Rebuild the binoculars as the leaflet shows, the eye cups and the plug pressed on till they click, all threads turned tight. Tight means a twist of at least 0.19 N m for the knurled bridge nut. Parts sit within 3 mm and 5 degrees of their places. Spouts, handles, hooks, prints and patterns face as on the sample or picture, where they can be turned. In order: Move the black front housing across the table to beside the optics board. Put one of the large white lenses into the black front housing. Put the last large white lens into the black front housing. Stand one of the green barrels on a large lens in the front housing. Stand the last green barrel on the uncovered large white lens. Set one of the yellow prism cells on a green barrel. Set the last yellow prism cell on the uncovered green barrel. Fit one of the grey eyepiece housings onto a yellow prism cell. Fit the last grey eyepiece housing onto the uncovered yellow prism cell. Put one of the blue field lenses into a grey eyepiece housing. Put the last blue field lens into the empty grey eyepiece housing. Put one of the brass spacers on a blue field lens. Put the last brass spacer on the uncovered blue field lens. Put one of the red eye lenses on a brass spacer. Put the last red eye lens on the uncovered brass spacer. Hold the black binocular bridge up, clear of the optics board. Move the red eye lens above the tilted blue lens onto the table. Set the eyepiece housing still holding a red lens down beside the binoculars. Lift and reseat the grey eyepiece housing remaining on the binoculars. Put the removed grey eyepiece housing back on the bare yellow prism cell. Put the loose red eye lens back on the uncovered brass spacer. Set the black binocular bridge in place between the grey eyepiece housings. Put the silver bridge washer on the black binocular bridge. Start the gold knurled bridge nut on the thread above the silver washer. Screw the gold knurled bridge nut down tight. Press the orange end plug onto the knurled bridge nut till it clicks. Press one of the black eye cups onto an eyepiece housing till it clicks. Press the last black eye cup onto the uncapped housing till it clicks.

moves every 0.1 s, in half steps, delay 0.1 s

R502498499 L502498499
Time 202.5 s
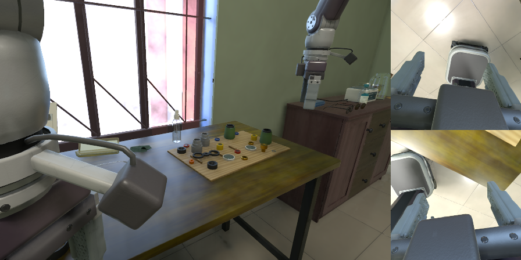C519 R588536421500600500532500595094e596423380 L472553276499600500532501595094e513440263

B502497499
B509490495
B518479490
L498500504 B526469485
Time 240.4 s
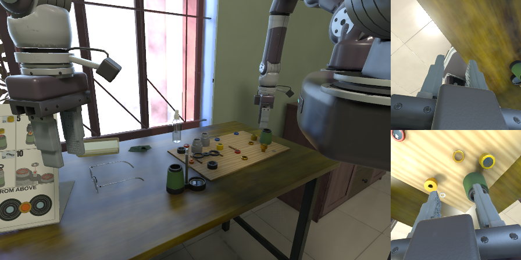C519 R573571474499600500515500599053e576445456 L449542329500600500522500597036e494433319

R537514531
R521514516
R507510504
hold
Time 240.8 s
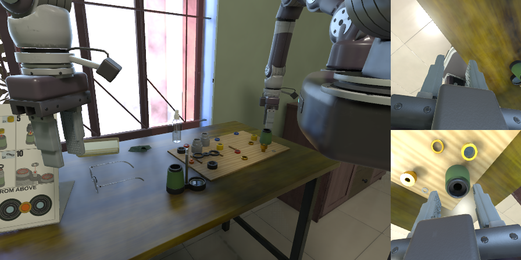C519 R580574480500600500515500599053e583449460 L449542329500600500522500597036e494433319

hold
R501498499
hold
R503504500
R503510500
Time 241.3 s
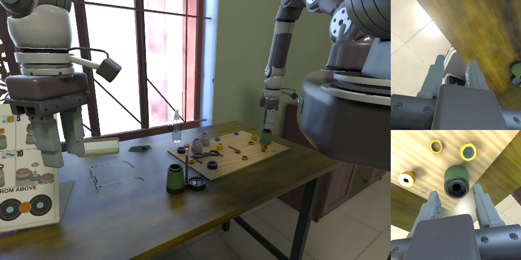C519 R580574480500600500515500599053e583450460 L449542329500600500522500597036e494433319

R503516500
R501520499
R501516499
R501510499
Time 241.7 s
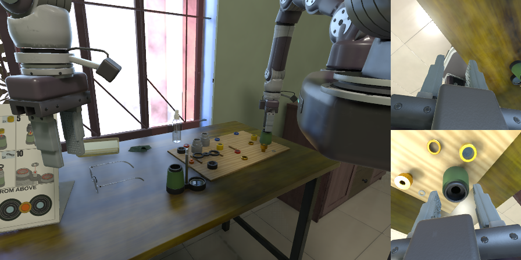C519 R580577481500600500515500599053e583453462 L449542329500600500522500597036e494433319

hold
hold
R501498499500500500460
R500498497500500500460
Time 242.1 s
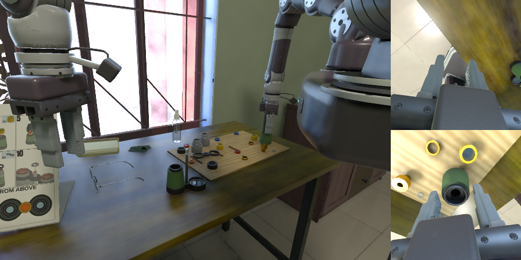C519 R580579481500600500515500599053e583454462 L449542329500600500522500597036e494433319

R500498497500500500460
R501498499500500500490
R501496499500500500490
R500486497500500500490
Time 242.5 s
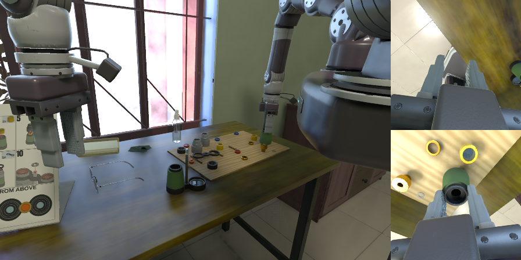C519 R580579481500600500515500599036e583454462 L449542329500600500522500597036e494433319

R497472494
R485454481
R470444462
R451448438
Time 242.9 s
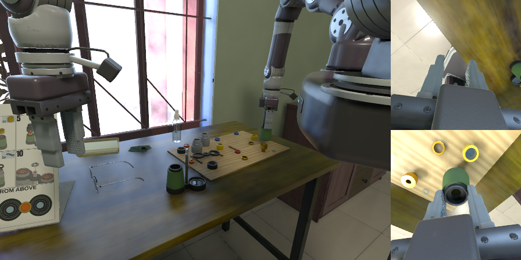C519 R578572478500600500515500599036e582450460 L449542329500600500522500597036e494433319

R437462426500500500500
R430480419
R430492417
R430500414
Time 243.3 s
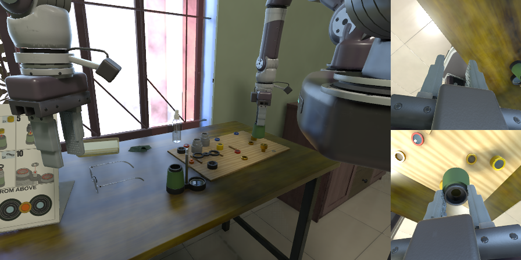C519 R565566463500600500515500599036e572441452 L449542329500600500522500597036e494433319

R428502415
R428504415
R429504418
R427502420
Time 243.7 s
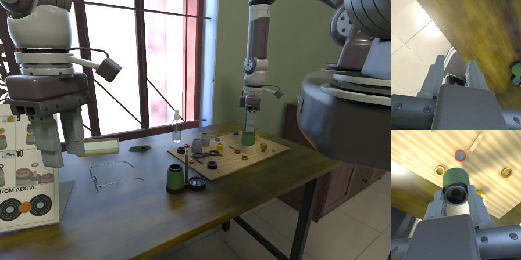C519 R550567446500600500515500599036e556440442 L449542329500600500522500597036e494433319

R426502418
R426504418e452508413 Le499500501
R426504418e451512417
R427502420e446508423 Le496502502
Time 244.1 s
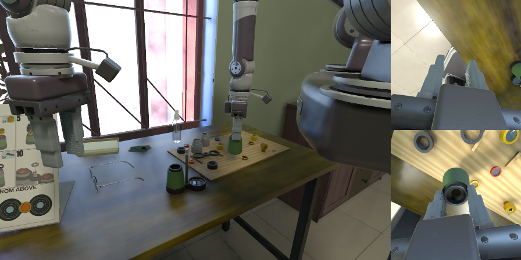C519 R535569428500600500515500599036e542442426 L449542329500600500522500597036e494432319

R426500424
R435502435
R447500448
R457500455
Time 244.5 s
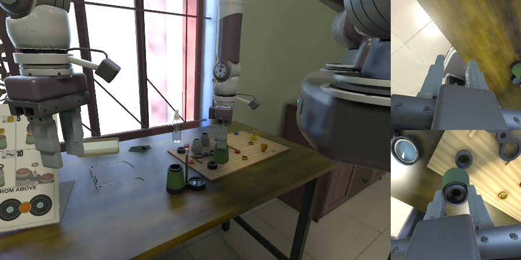C519 R521570413500600500515500599036e531443412 L449542329500600500522500597036e494432319

R454502452
R445502441
R439504436
R445506441
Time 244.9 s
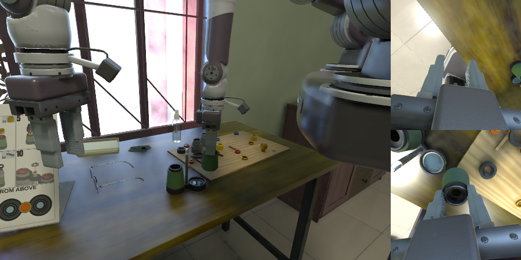C519 R511570402500600500515500599036e526444402 L449542329500600500522500597036e494432319

R461512456501500501500
R481516477
R494514492
R501508499
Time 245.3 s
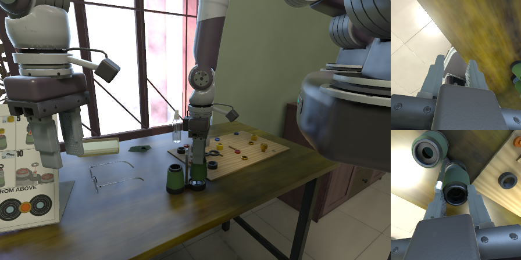C519 R504573394500600501515499599036e523448393 L449542328500600500522500597036e494432319

hold
hold
R500502500
R497508500
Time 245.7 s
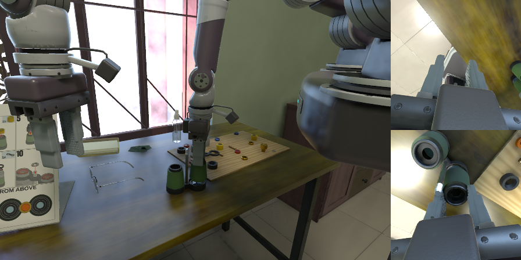C519 R504574394500600500515500599036e522449393 L449542329500600500522500597036e494432319

R497512500
R500512500
R503510500
R503508500500500500513
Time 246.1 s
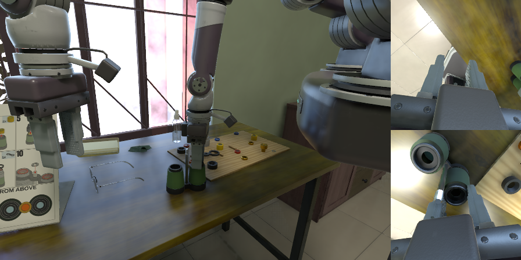C519 R503577394500600500515500599036e521452393 L449542329500600500522500597036e494432319

hold
hold
hold
hold
R503486503
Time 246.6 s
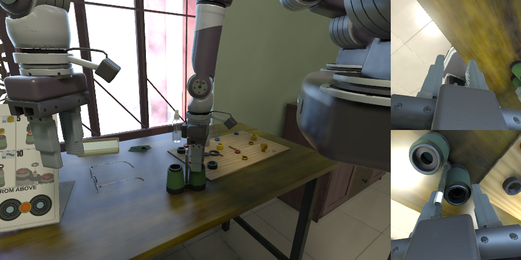C519 R503578394500600500515500599049e521453393 L449542329500600500522500597036e494432319

R505474507
R511468526500498500500
R520470549500496500500
R529482575500492500500
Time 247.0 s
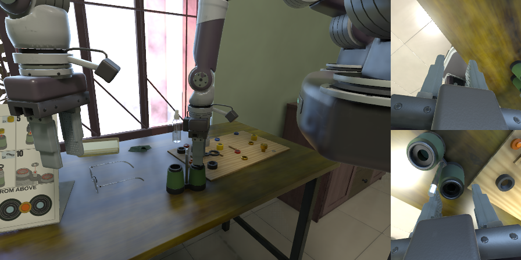C519 R505573398500600500514500599049e522449395 L449542328500600500522500597036e494432319

R535496595500492500495
R538508603500490500500
R540514604500490500500
R538518603500490500500
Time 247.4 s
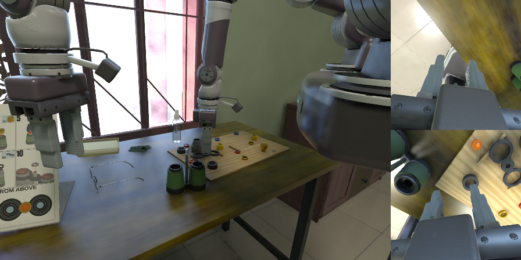C519 R511573417500600500508500600044e526447410 L449542329500600500522500597036e494432319

R538520603500492500500
R538522603500492500500
R538522603503490500500
R538520600503490500500
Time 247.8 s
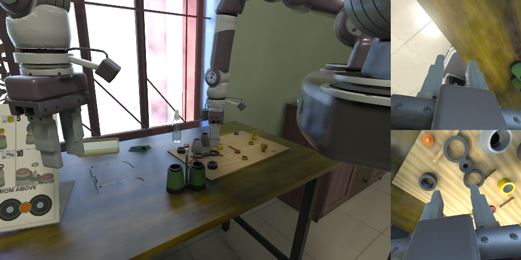C519 R519577438500600499501501600044e532451428 L449542329500600500522500597036e494432319

R537518593501492501500
R529516581501494501500
R524516563501494499500
R516516539501496499500
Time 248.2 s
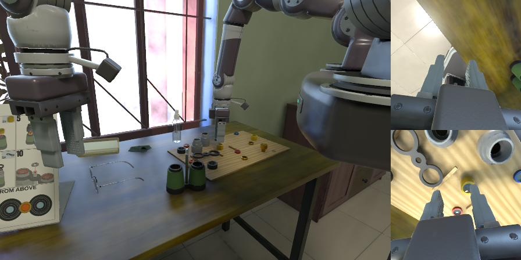C519 R526581457499600499496501600044e540456441 L449542329500600500522500597036e494432319

R508514518
R503510506
hold
R501498499
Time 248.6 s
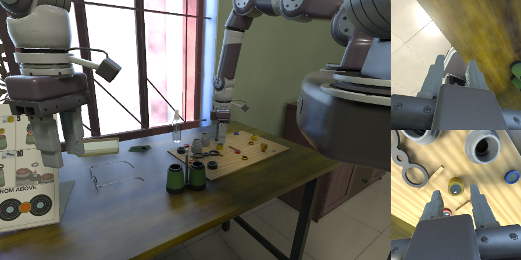C519 R527584461500600500494500600044e542460445 L449542329500600500522500597036e494432319

hold
hold
hold
R501506499
R501514499
